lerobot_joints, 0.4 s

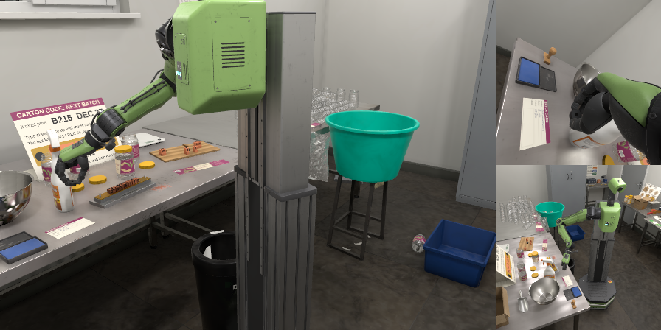R joints -36 60 122 -50 58, 368 -397 146, 12 -21 -97, 98 -15 16, 16, tips 15 30 124, 24 61 126, 6 62 125, -10 43 56. Torso joints 791. Base. Camera 450 919 614, -44 -83 -33, -88 47 -1
{"j1.pos": -35.6, "j2.pos": 59.8, "j3.pos": 122.5, "j4.pos": -50.1, "j5.pos": 58.0, "grip.pos": 17, "thumb_x.pos": 14.8, "thumb_y.pos": 30.0, "thumb_z.pos": 124.5, "index_x.pos": 23.9, "index_y.pos": 60.7, "index_z.pos": 125.8, "middle_x.pos": 5.9, "middle_y.pos": 62.1, "middle_z.pos": 124.8, "ring_x.pos": -10.2, "ring_y.pos": 42.7, "ring_z.pos": 55.6, "t1.pos": 791.1, "forward.pos": 0.0, "left.pos": 0.0, "turn_left.pos": 0.0}

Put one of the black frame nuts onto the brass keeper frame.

{"j1.pos": -51.7, "j2.pos": 78.2, "j3.pos": 116.2, "j4.pos": -45.7, "j5.pos": 82.4, "grip.pos": 2, "thumb_x.pos": 18.1, "thumb_y.pos": 48.0, "thumb_z.pos": 119.0, "index_x.pos": 22.1, "index_y.pos": 49.6, "index_z.pos": 121.9, "middle_x.pos": 6.3, "middle_y.pos": 55.3, "middle_z.pos": 122.0, "ring_x.pos": -10.1, "ring_y.pos": 42.8, "ring_z.pos": 55.5, "t1.pos": 791.0, "forward.pos": 0.0, "left.pos": 0.0, "turn_left.pos": 0.0}
